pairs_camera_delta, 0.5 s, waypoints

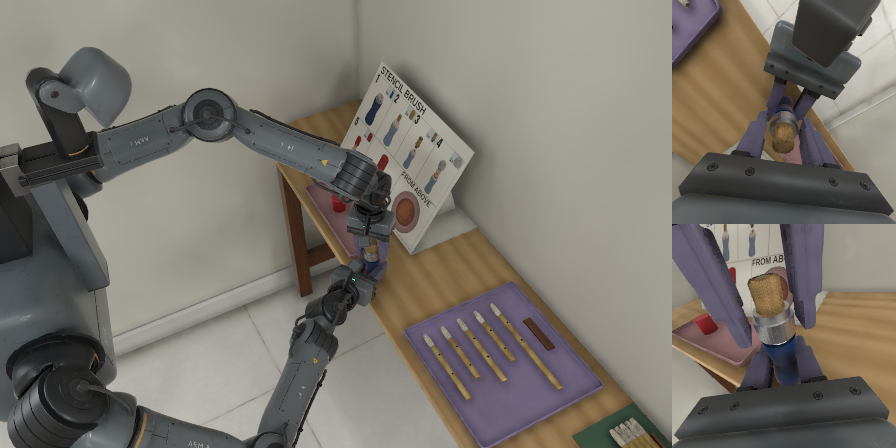R 90 94 1450, 53 -43 73, 84 36 -40, 33. L 81 63 1402, 6 69 73, -93 -22 29, 45. Base. Camera 1160, -6 -69 -73

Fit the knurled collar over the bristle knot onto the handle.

R: position x=+0 y=+1 z=+0 rotation rx=+0.0 ry=-0.1 rz=+0.1 grip=-33 | L: position x=+0 y=+0 z=+0 rotation rx=-3.7 ry=-42.3 rz=-44.3 | base forward=+0 left=+0 turn_left=+0.0
